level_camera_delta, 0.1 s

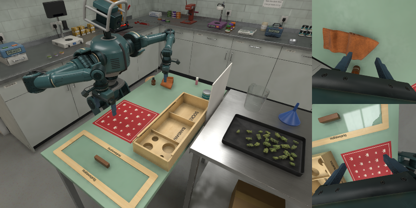R -257 589 757, 0 100 0, -83 0 56, 110. L 79 684 1270, 0 100 6, -18 6 -98, 68. Base. Camera 763, 0 59 81, 100 0 0

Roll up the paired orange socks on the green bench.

R500500500 L500528497513500496500 B500500500
